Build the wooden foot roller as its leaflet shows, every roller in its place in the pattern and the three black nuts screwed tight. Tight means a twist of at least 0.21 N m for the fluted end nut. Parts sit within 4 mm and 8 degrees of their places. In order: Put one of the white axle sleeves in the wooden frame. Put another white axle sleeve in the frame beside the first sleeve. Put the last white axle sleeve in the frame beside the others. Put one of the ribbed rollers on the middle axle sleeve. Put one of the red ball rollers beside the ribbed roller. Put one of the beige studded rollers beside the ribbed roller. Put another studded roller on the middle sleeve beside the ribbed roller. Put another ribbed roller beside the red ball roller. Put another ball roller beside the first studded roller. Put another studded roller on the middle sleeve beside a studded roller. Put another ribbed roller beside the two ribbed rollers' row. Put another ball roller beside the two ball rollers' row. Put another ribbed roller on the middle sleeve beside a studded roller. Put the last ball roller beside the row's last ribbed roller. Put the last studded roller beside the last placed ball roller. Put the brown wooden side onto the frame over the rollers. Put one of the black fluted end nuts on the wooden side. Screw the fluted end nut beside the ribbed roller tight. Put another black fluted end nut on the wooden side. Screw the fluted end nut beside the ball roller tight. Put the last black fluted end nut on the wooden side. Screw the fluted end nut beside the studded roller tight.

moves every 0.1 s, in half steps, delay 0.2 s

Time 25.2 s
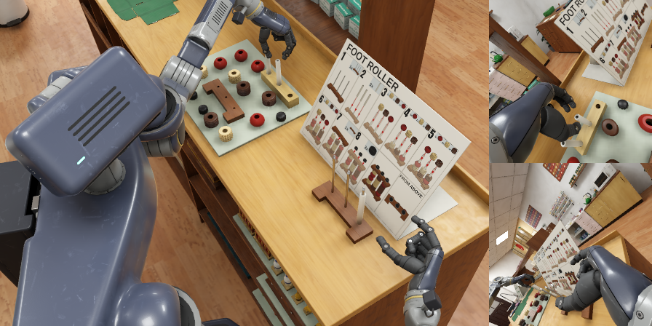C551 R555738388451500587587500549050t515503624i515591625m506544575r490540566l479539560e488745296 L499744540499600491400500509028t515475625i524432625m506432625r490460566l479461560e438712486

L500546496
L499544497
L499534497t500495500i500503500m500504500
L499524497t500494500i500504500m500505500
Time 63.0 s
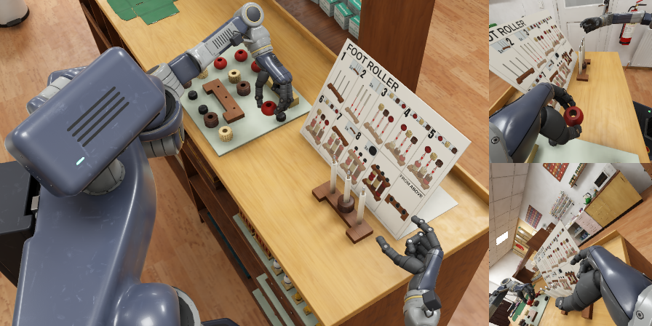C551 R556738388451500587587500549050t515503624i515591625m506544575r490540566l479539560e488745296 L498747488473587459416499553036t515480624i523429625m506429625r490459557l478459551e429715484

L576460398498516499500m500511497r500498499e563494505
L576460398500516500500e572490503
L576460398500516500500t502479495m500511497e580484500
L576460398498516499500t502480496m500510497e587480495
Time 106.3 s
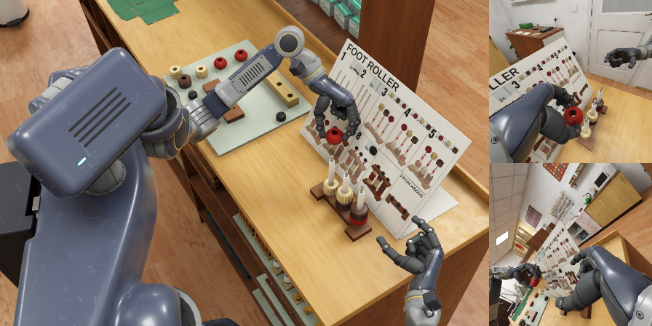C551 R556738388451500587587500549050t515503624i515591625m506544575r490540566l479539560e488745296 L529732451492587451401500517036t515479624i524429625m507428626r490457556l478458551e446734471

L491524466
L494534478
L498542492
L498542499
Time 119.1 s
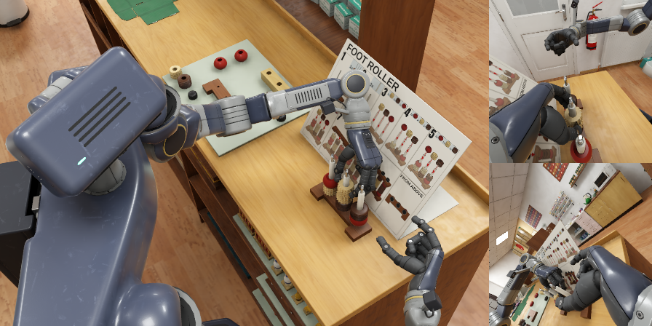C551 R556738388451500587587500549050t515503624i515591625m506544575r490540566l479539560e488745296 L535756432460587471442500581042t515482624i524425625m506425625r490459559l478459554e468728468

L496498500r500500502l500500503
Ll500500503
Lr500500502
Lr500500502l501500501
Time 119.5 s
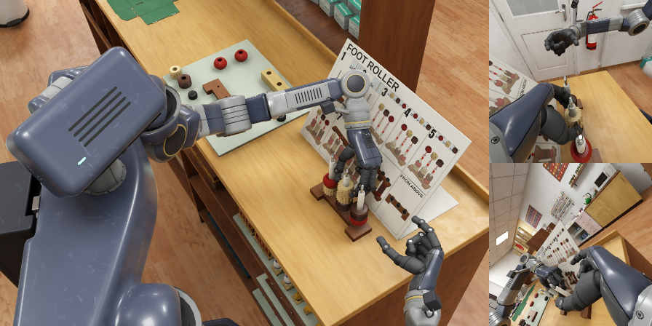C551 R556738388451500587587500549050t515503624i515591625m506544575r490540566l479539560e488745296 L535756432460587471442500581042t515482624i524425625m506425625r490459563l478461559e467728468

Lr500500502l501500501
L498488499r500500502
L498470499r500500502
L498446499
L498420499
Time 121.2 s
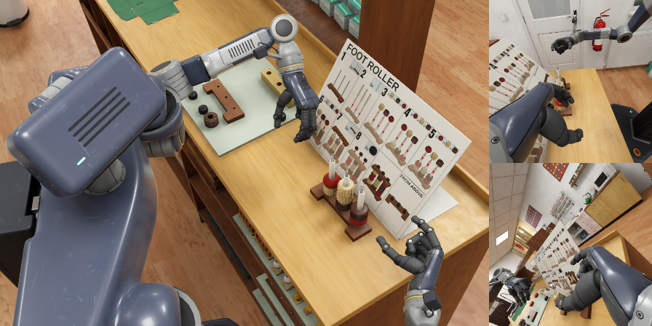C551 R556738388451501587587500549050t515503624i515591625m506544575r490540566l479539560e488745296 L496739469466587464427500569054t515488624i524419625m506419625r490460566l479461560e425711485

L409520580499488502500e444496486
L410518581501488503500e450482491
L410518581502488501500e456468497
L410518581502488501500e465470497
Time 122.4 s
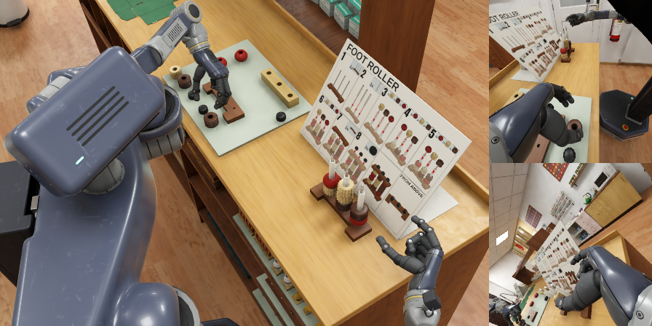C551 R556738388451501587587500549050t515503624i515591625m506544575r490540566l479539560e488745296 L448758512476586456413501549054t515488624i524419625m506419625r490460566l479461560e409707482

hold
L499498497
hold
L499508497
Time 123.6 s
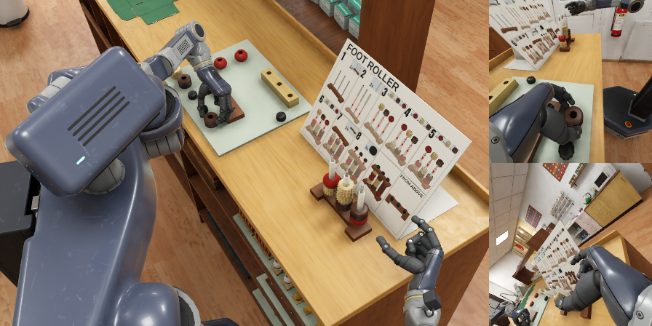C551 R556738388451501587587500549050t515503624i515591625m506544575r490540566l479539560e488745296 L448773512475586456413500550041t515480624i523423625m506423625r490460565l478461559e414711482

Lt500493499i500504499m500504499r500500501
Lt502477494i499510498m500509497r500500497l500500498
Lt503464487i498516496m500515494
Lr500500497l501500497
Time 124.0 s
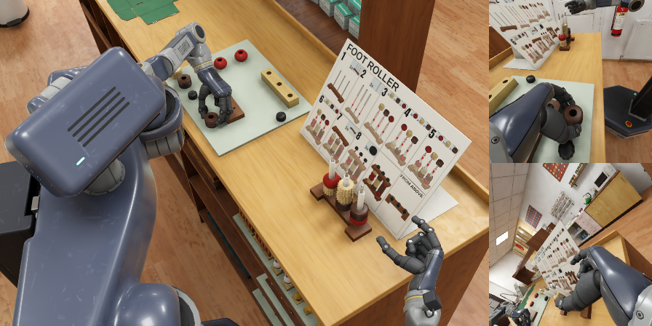C551 R556738388451501587587500549050t515503624i515591625m506544575r490540566l479539560e488745296 L448773512475587456413500550035t516477624i524426625m506426625r490460564l479461559e414711482

L499488497t503468488i498517496m499516494r500500497l501500497
L499468497t502470489m499516495
L506446489502502501500t502472491i499515497m500515496r500500497l500500498
L522428476502506501500t502474492i499514497m500513496r500500497l500500498
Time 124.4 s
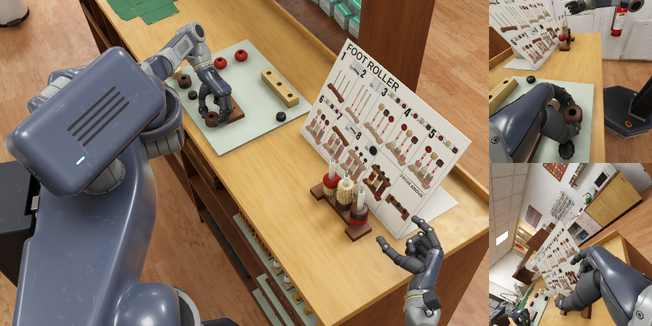C551 R556738388451501587587500549050t515503624i515591625m506544575r490540566l479539560e488745296 L449769512475587457413500550034t516476624i523426625m506426625r490460561l479461555e413710482

L545430454500510500500t502477493i499513498m500512497l500500498
L570446434498514499500t502479494i499511498m500511497r500499498l500499498e493500496
L587460420498516499500t501481495i499510498m500510497l500499498e506504501
L591464417500516500500t501483495r499499498e519506506
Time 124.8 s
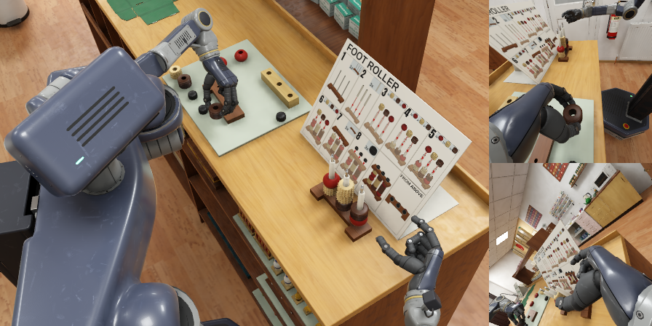C551 R555738388451500587587500549050t515503624i515591625m506544575r490540566l479539560e488745296 L461756501471587460418499558035t515476624i524426625m506426625r491459558l479460553e408709481

L591464417500516500500i499509498r499499499l500499499e531506510
L592462416498516499500t502482495e544502515
L590464415498516499500t502479494i499511498m499511497r500498499l500499499
L589464416498516499500t502476493i498512498m499512497
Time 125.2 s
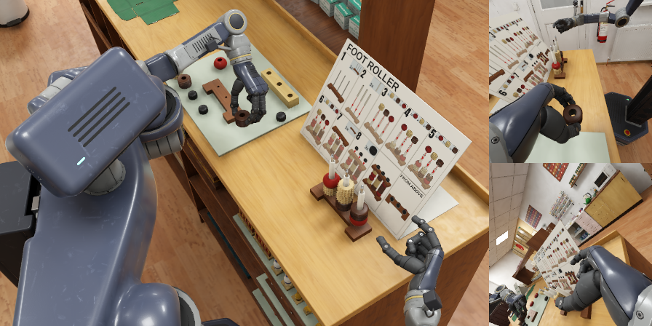C551 R556738388451501587587500549050t515503624i515591625m506544575r490540566l479539560e488745296 L481748484466587464426499567035t515476624i524426625m506426625r490458557l478459551e414709483

L589464416498516499500t502475493
L591464417501516498500e582486517
L589464416501516498500t502476493m500512496e590480515
L589464416500516500500t502478493e598480508
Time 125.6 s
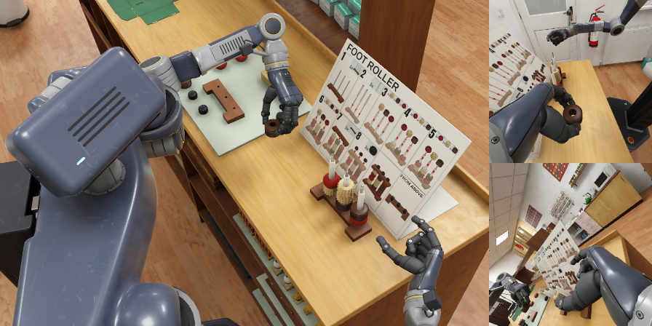C551 R556738388451501587587500549050t515503624i515591625m506544575r490540566l479539560e488745296 L499742468462587468434499575035t515476624i523426625m506426625r490457556l478459551e430708487

L589464416498516499500t502479494m500511496e606478501
L589462416498516499500i499511498m500511497e612476491
L589464416500516500500t502480495m500510497e615470481
L589464416501518498500e615468469
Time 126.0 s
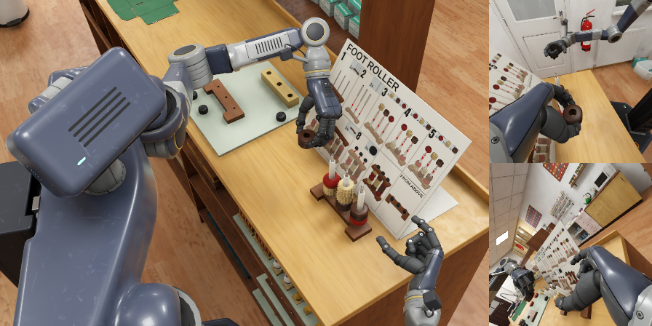C551 R556738388451500587587500549050t515503624i515591625m506544575r490540566l479539560e488745296 L519734451458586472444499583035t516476624i523426625m506426625r490457556l478459551e453703487

L589464416499518497500i499510498e617466457
L589464416498516499500e617462443
L581476423500514500500
L568500434501512498500
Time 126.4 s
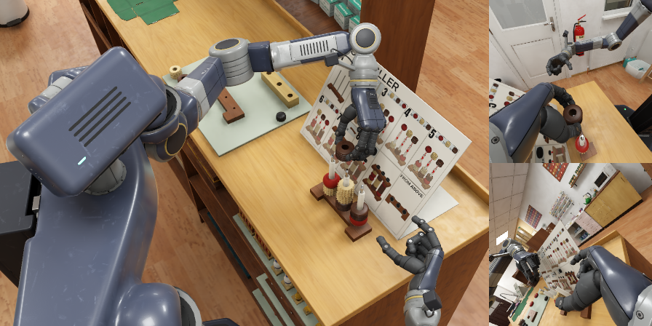C551 R556738388451500587587500549050t515503624i515591625m506544575r490540566l479539560e488745296 L539726433454586478456500590035t516476624i523426625m506426625r490457556l478459551e478696479

L545522454501508498500
L519532478501504498500
L502528496
L496514503
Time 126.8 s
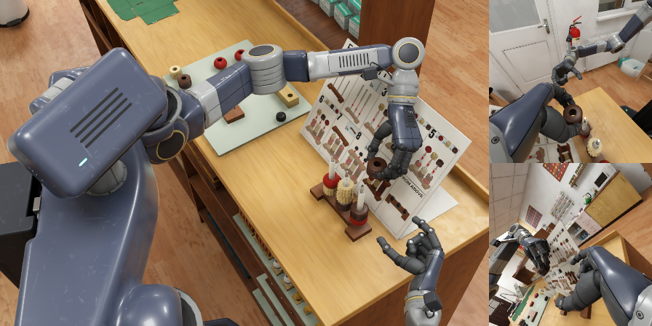C551 R556738388451500587587500549050t515503624i515591625m506544575r490540566l479539560e488745296 L550730423453586482462499593035t516476624i523426625m506426625r490457556l478459551e491694468

hold
hold
hold
L481500492
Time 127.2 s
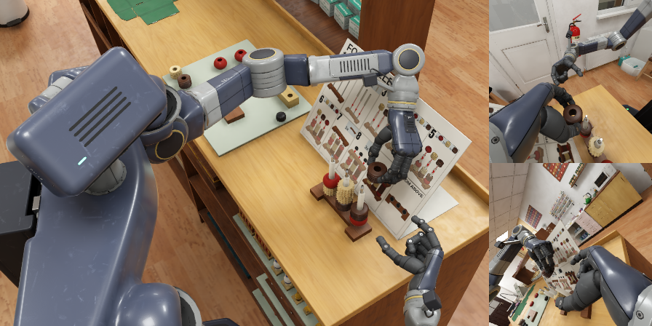C551 R556738388451500587587500549050t515503624i515591625m506544575r490540566l479539560e488745296 L550732424453587482462499593035t516476624i523426625m506426625r490457556l478459551e491695468

L464502487
L460512485e475516521
L466524488e478518515
L480538491e486522504
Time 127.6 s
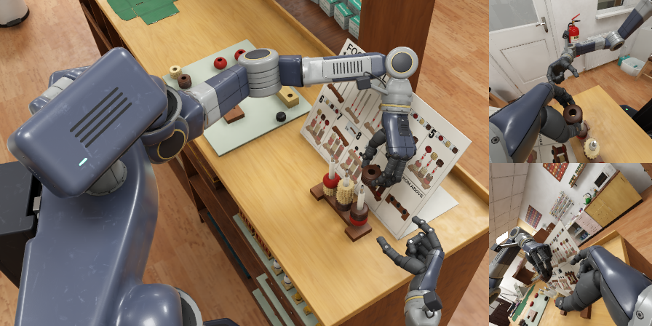C551 R555738388451500587587500549050t515503624i515591625m506544575r490540566l479539560e488745296 L543734421454587482462499593035t516476624i523426625m506426625r490457556l478459551e486698472

L493544496t501480495m500509497e496522495
L498544499e502520492
L498544499e502518492
L498550499
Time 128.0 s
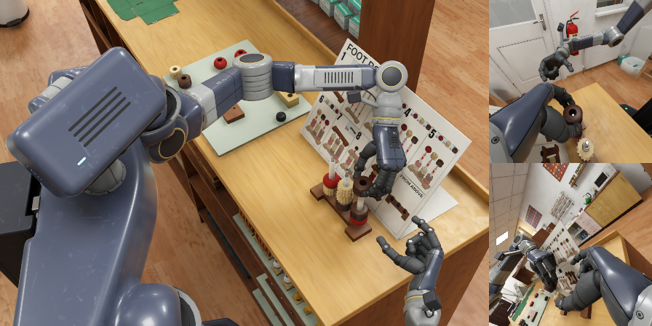C551 R556739388451500587587500549050t515503624i515591625m506544575r490540566l479539560e488745296 L542742421453587482462499593035t516477624i523426625m506426625r490457556l478459551e484703472

L498558499t501485496i499507498m500507498
L496554498t500495499i500503500m500502500
L498540499t500501500i500499500m500499500
L498520499t500502500i500498500m500498500
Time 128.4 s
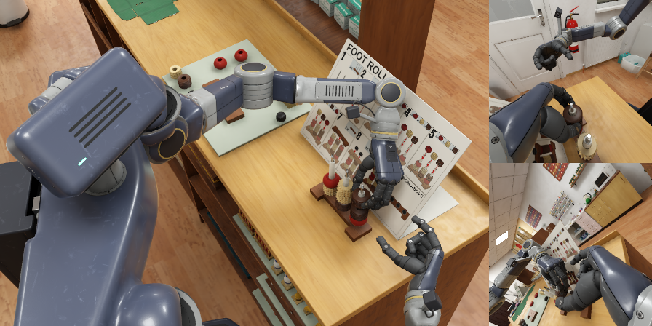C551 R556738388451500587587500549050t515503624i515591625m506544575r490540566l479539560e488745296 L542755421453586482462499593037t515477624i523426625m506425625r490457556l478459551e483708470

Lt500502500i500497500m500498500
hold
Lt500502500i500499500m500499500
Li500502500
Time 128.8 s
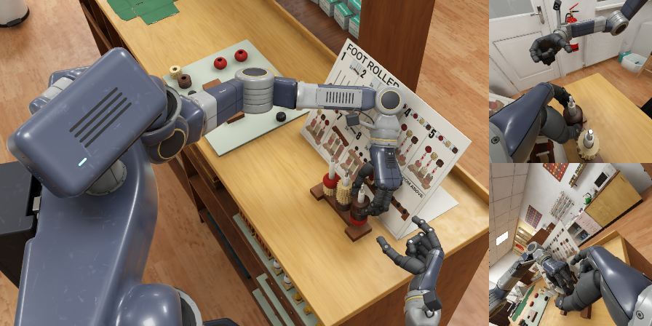C551 R556738388451500587587500549050t515503624i515591625m506544575r490540566l479539560e488745296 L542756421454587482462499593041t515479624i523423625m506423625r490457556l478459551e483709469

Li500502500m500502500
Lt501502500
Lt501502500
hold
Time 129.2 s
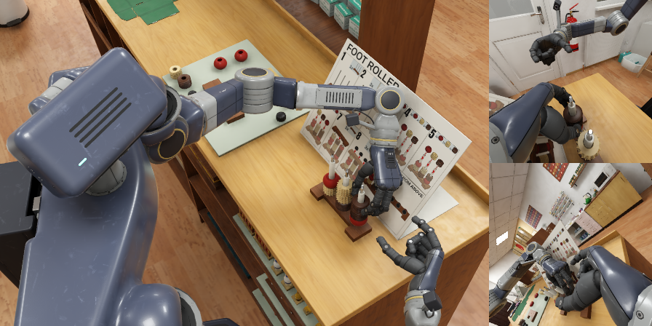C551 R556738388451500587587500549050t515503624i515591625m506544575r490540566l479539560e488745296 L542756421454587482462499593040t515479624i523424625m506424625r490457556l478459551e483709469

Lt501503501
L497482501
L497460501
L497430501t501502500e505466512
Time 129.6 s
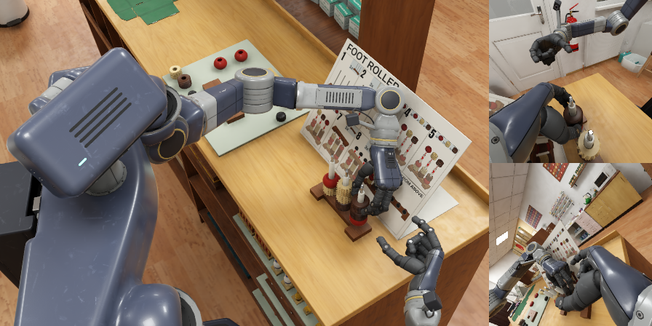C551 R556738388451500587587500549050t515503624i515591625m506544575r490540566l479539560e488745296 L542754421453587482462499593041t515480624i523425625m506425625r490457556l478459551e483709470

L495404502t500503500i500499500m500499500r500501501l500500501e505454516
L485402524500490500500t499506500i500494500m500494500r500503503l500501504e484460530
L474418552500476500500r500502507l501503504e453474545
L459456584499460502500l501502505e414496558
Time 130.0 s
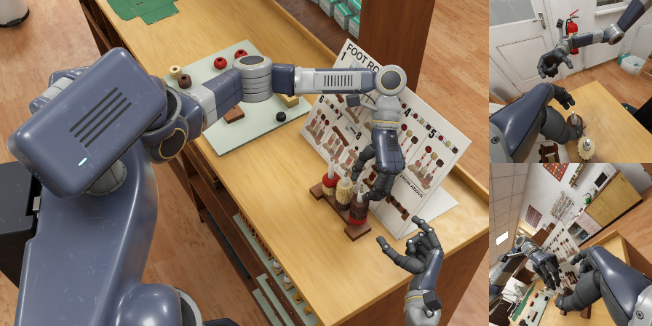C551 R556738388451500587587500549050t515503624i515591625m506544575r490540566l479539560e488745296 L540735424455587480457499590049t516485625i523421625m506421625r490459558l478459553e482701474

L448494608497448501500r500500503l500500503e383520557
L444516620498442499500r500500502l500500503e368528546
L443520621500442500500r500500502e370526529
L442520619500442500500r500500502e376524514
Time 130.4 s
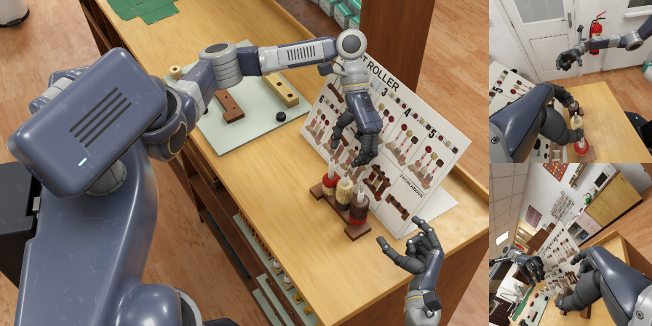C551 R555738388451501587587500549050t515503624i515591625m506544575r490540566l479539560e488745296 L530734447467587463426500567054t515488625i523419625m506419625r490460563l478461558e457703486

L443518617500442500500r500500502l501500502e384522503
L441518616500442500500e394518494
L441518616500442500500e403516486
L441518616502442501500e415512481
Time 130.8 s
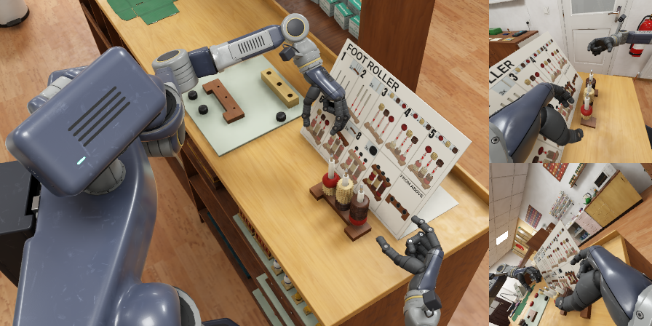C551 R556738388451500587587500549050t515503624i515591625m506544575r490540566l479539560e488745296 L518738473486586452404500529054t515488625i523419625m506419625r490459566l479461560e431708487

L441518616502442501500e426512478
L442518614500442500500e436510476
L442518614500442500500e447510476
L442516614502442501500e455506478
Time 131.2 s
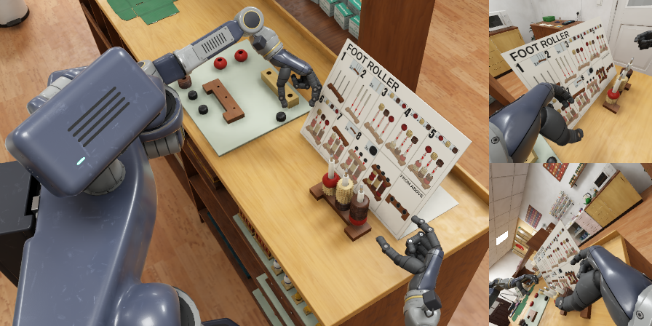C551 R556738388451501587587500549050t515503624i515591625m506544575r490540566l479539560e488745296 L506743499508586450401500484054t515488625i523419625m506419625r490459566l479461560e413711482

L442518614502442501500e462504482
L443518613500442500500e476514482
L443518613500442500500e495532479
L443518613502442501500e506536481
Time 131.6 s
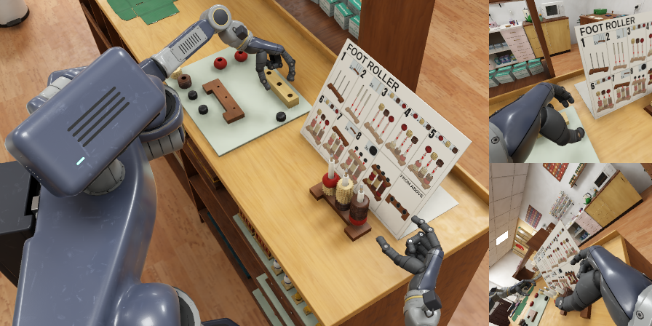C551 R555738388451500587587500549050t515503624i515591625m506544575r490540566l479539560e488745296 L496746521526586456414500448054t515488625i523419625m506419625r490459566l479461560e405713477

L444518611502442501500e511528488
L444516611502442501500e523528495
L446516612502442501500e539530499
L447518610502442501500e548526503
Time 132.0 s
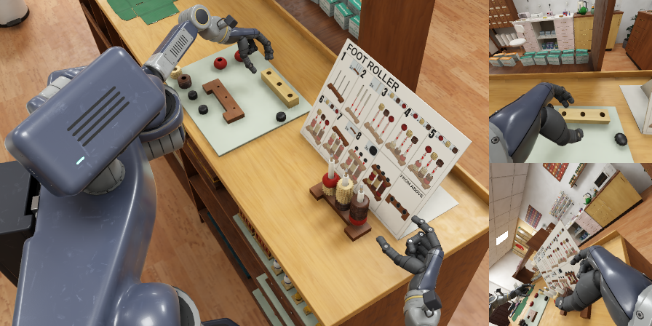C551 R556738388451501587587500549050t515503624i515591625m506544575r490540566l479539560e488745296 L484750547542586472445499417054t515488625i523419625m506419625r490459566l479461560e408720475

L448518608502442501500
L452522601502446501500
L458522589502452501500
L475528559502468501500
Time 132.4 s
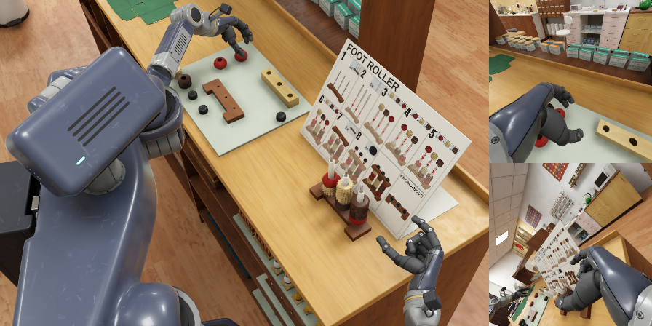C551 R556738388451501587587500549050t515503624i515591625m506544575r490540566l479539560e488745296 L472755572550586491484499401054t515488625i523419625m506419625r490459566l479461560e416721477

L489532528502484501500
L498522508502494501500
hold
hold
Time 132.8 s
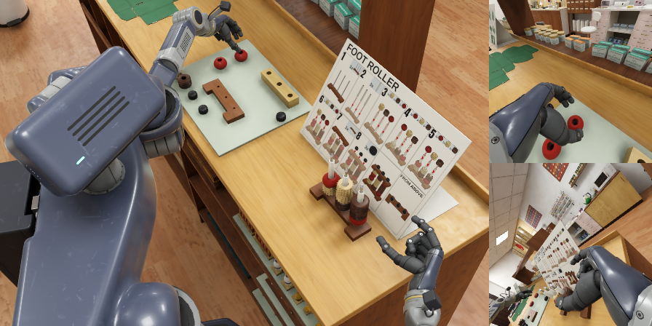C551 R556738388451501587587500549050t515503624i515591625m506544575r490540566l479539560e488745296 L469762581550586499500499400054t515488625i523419625m506419625r490459566l479461560e420720479

hold
hold
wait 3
L502514496
L503532495503498499500
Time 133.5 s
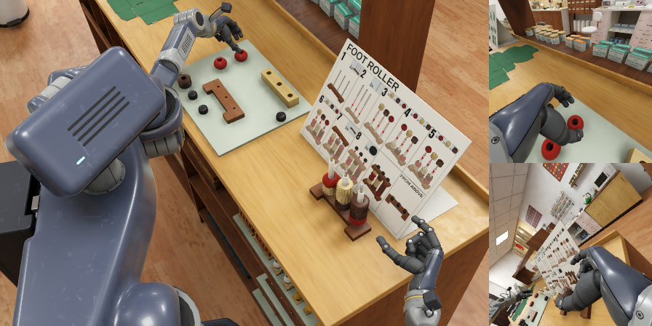C551 R556738388451501587587500549050t515503624i515591625m506544575r490540566l479539560e488745296 L469762580550587499500499400054t515488625i523419625m506419625r490459566l479461560e420720479

L503540495
L499538497t500496500i500504500m500504500
L498534499500500500500t500488500i500512500m500511500
L497526496t500491499i500504500m500504499r500500499l500500499
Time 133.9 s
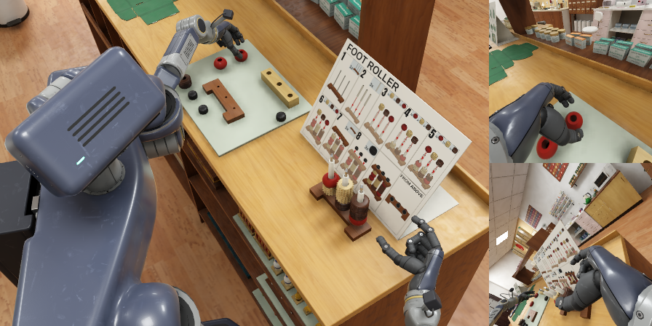C551 R556738388451501587587500549050t515503624i515591625m506544575r490540566l479539560e488745296 L470769580550586501501501400054t515488625i523419625m506419625r490459566l479461560e422723478

L499512497t500499500i500502500m500502500r500500501l500500499
Lt500497499i500502499m500503499
L498498499t501482496i499511498m500511498r500500499l500500499
Lt503468490i499517496m500516495r500500497l501500497
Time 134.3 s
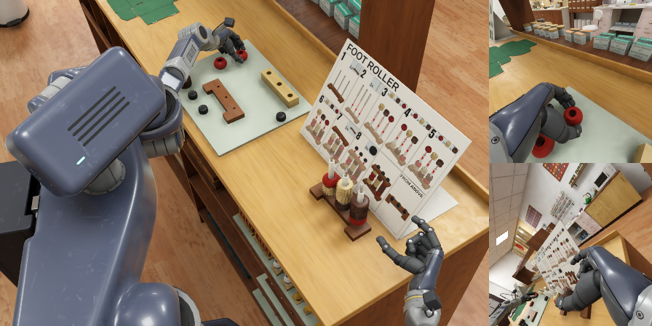C551 R556738388451501587587500549050t515503624i515591625m506544575r490540566l479539560e488745296 L469774580550587500501500400041t515481625i523425626m506425625r490460566l479461559e424723478

Lt503463486i498519495m500518493
Lt503465488i498517496m500517494r500500497l501499497
Lt503467489r500500497l500500498
Lt502469490i498516496r500500497l500500498
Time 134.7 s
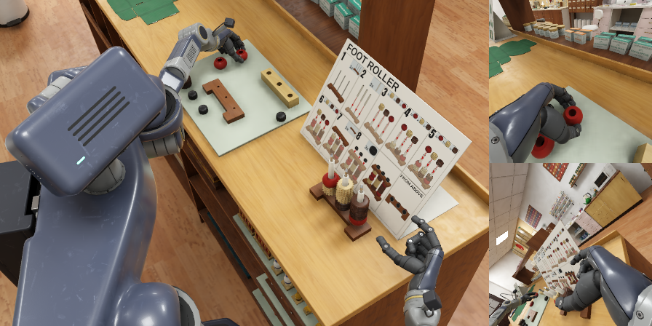C551 R556738388451501587587500549050t515503624i515591625m506544575r490540566l479539560e488745296 L469774580550587501501500400035t515478624i524429625m506427625r490460563l479461556e424723478

L499486497t502474493i498513497m499513496r500500497l500500498
L498468499t502478494i499511498m499512497r500500497l500499498
L502446488500506500500t501480495i499510498m500510497l500499498e477490501
L512428466500514500500t501482496i499509498r500499498
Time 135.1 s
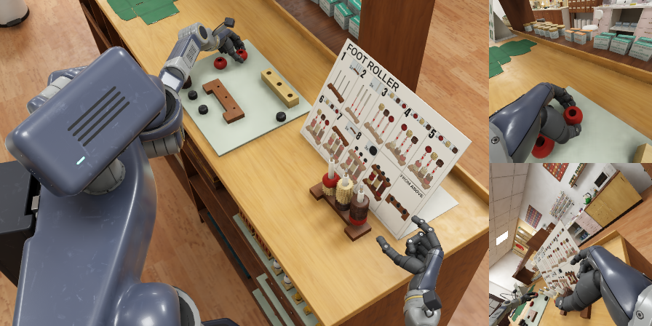C551 R556738388451501587587500549050t515503624i515591625m506544575r490540566l479539560e488745296 L469771580550587501501500400036t515478624i524428625m506427625r490460559l479460553e423723478

L525432438500524500500t501484496m500510497l500499499
L541452408498536499500m500509497r499499498l500499499
L549466393498544499500t501482496m500510497r499499499e503544465
L552470387500546500500t502479495i499510498m500511497l500499499e530556462
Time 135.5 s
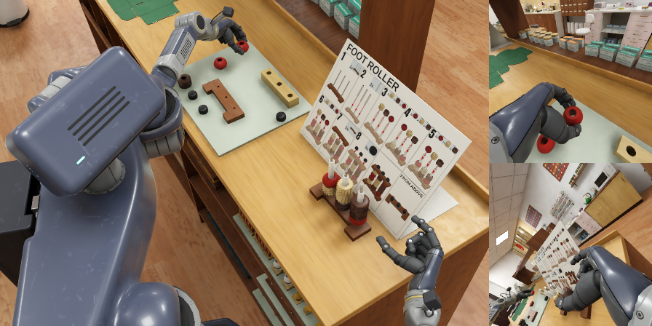C551 R555738388451500587587500549050t515503624i515591625m506544575r490540566l479539560e488745296 L475758568549587492484500401036t515479624i524429625m506427625r490459557l478459552e415725474

L552472387500546500500t502477494i498511497m500512496r500498499e546554466
L552472387498546499500t502476494e546542470
L551470386498546499500
L551470386497546501500i499511498
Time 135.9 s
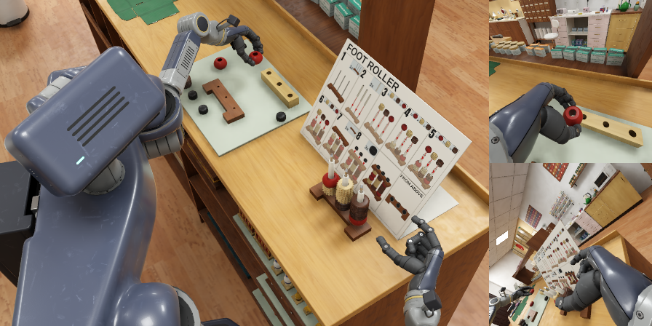C551 R556738388451500587587500549050t515503624i515591625m506544575r490540566l479539560e488745296 L485753547545587479456501410036t515479624i524429625m506427625r490457556l478458551e423737466

L552470387497546501500
L555470386498546499500
L554472384498546499500
L554470384498546499500e514502503
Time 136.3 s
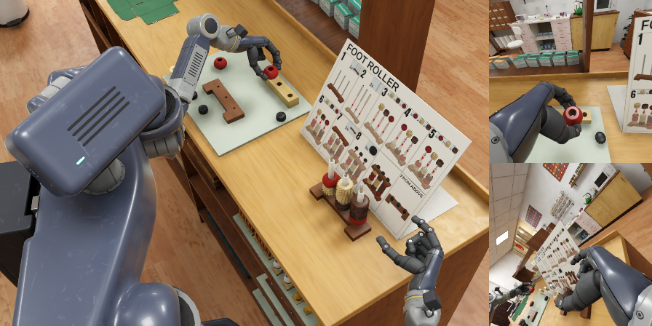C551 R555738388451501587587500549050t515503624i515591625m506544575r490540566l479539560e488745296 L496746522535587465429500429036t515479624i524429625m506427625r490457556l478458551e426739463

L553470386498546499500t502478495m499511497e516496509
L553470386498546499500e523494512
L556470385498546499500e524488518
L556470385500546500500t502479495i498510498e530484521
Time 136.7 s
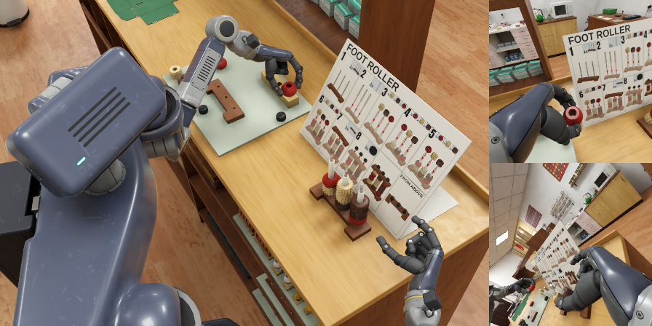C551 R556738388451500587587500549050t515503624i515591625m506544575r490540566l479539560e488745296 L508740498521587455410500457036t515479624i524429625m506427625r490457556l478458551e430739464

L553468386500544500500t502480495m500510497e541484520
L551470385498544499500t502481495e551484519
L550472391498542499500e554482518
L545474401498538499500e555478516
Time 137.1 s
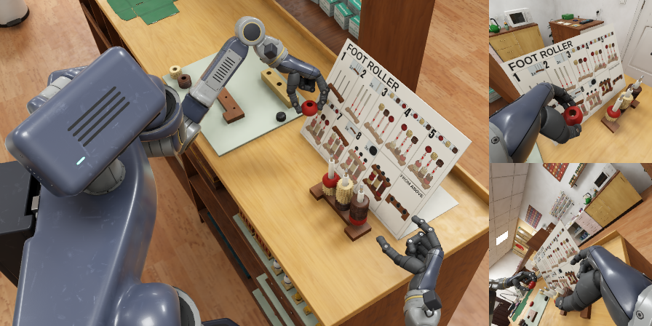C551 R556738388451500587587500549050t515503624i515591625m506544575r490540566l479539560e488745296 L519734473505587451401499489036t516479624i523429625m505427625r490457556l478458551e438736469

L535486423498528499500t501480495
L520506451498518499500
L508512477t501479495m500511497
L500506491501502498500
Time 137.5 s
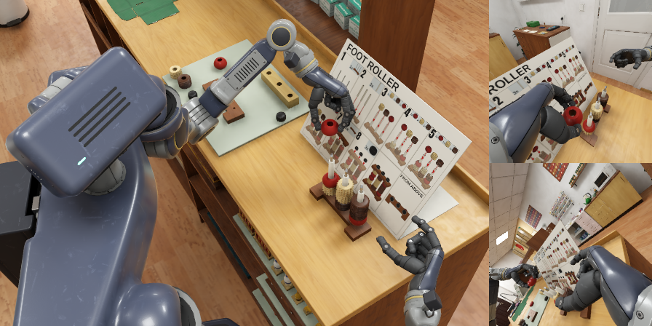C551 R556738388451500587587500549050t515503624i515591625m506544575r490540566l479539560e488745296 L528730454492587451401499515036t516479624i523428625m505427625r490457556l478458551e447733471

hold
L498500499500500500500
hold
L498498499
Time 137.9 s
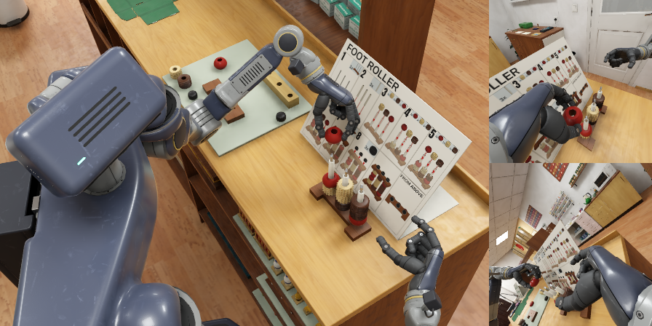C551 R556738388451500587587500549050t515503624i515591625m506544575r490540566l479539560e488745296 L529732453491587451401500517036t516479624i523428625m505427625r490457556l478458551e447734470

L496498491
L493500476
L491506463
L490518460
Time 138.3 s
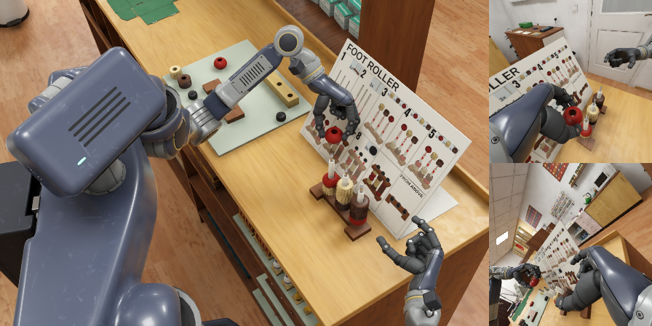C551 R556738388451500587587500549050t515503624i515591625m506544575r490540566l479539560e488745296 L528732450491587451401500517036t516479624i523428625m505427625r490457556l478458551e447735469

L491530470t500480495
L496540486
L497544496
L498542499
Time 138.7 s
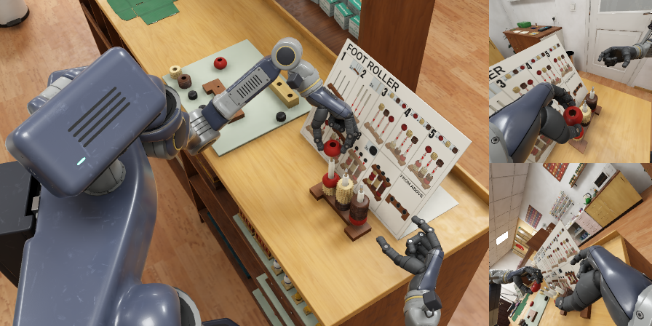C551 R556738388451500587587500549050t515503624i515591625m506544575r490540566l479539560e488745296 L527737445491587451401500517036t515479624i523429625m505427625r490457556l478458551e445740464

L498546499e485514482
L498556499
L498556499t500490498i500505499m500505498
L498546499t501500500i500501500m500501500
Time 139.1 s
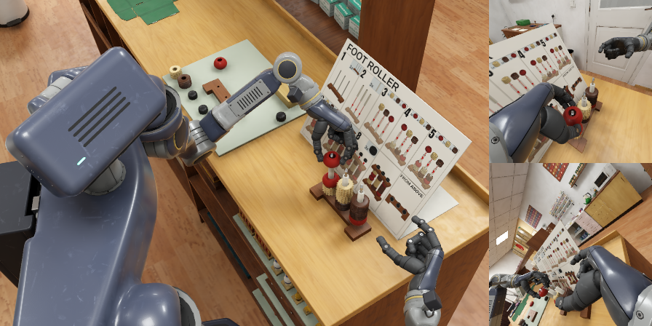C551 R556738388451500587587500549050t515503624i515591625m506544575r490540566l479539560e488745296 L527748445491587451401500517036t515479624i523429625m505427625r490457556l478458551e441744459

L498530499t500501500i500498500m500499500
Lt500502500i500497500m500497500
Li500497500m500497500
Lt500501500
